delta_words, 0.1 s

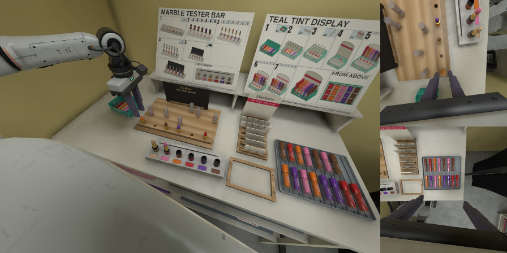R 438 203 86, 0 100 0, 88 0 -47, 128. L -220 382 416, 1 100 -1, -26 -1 -97, 30. Base. Head 28 49. Camera 1335, 0 76 65, 100 0 0

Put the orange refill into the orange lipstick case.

R right 0 L left 3 down 10 away 4 tipaway 0 B500500500
